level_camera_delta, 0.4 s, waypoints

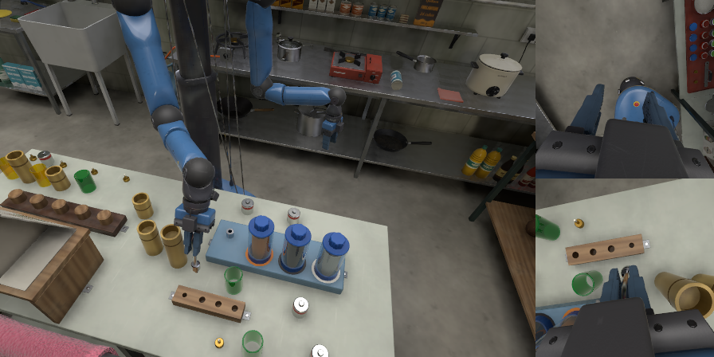R -163 735 454, -10 90 -43, -97 0 22, 14. L 325 833 1078, 7 100 -6, -62 0 -79, 56. Base. Camera 925, 4 70 71, 100 -6 0

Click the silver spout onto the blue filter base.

R567487615506501498486 L500500500 B500500500
